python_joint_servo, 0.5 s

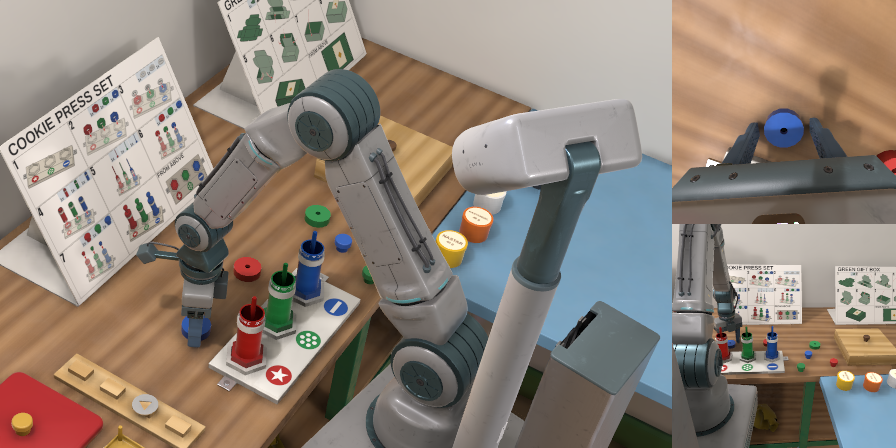R joints -6 31 0 123 -1 26 -32, 476 42 17, 0 0 -100, 62 -78 0, 65. Torso joints 531. Base. Camera -344 1019 1367, 39 -65 -65, -78 -61 13
arm.servo_j([-0.098, 0.542, 0.004, 2.142, -0.010, 0.454, -0.560])
arm.gripper.move(0.065)
torso.move(0.531)
base.move(0.000, 0.000, 0.000)

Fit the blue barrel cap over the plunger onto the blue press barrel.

arm.servo_j([-0.097, 0.543, 0.004, 2.143, -0.010, 0.451, -0.560])
arm.gripper.move(0.044)
